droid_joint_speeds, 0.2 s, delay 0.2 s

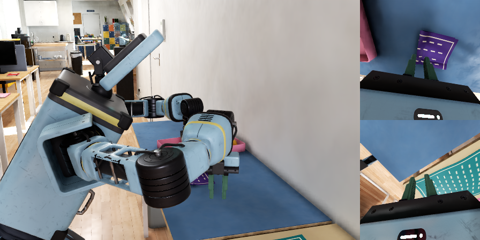R joints 136 65 -93 120 99 -96 -14, 437 -308 126, -1 -1 -100, 94 -35 0, 24. L joints 112 32 -75 109 85 -101 75, 478 118 73, 1 -1 -100, 0 -100 1, 20. Torso joints 331. Base. Camera 129 -1171 589, 22 94 -26, 97 -23 -1

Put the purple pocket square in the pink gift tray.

[0.00, 0.00, 0.00, 0.00, 0.00, 0.00, 0.00, 0.78, -0.12, 0.00, -0.07, -0.04, -0.11, 0.05, 0.06, 0.62, 0.000, 0.000, 0.000, 0.00]
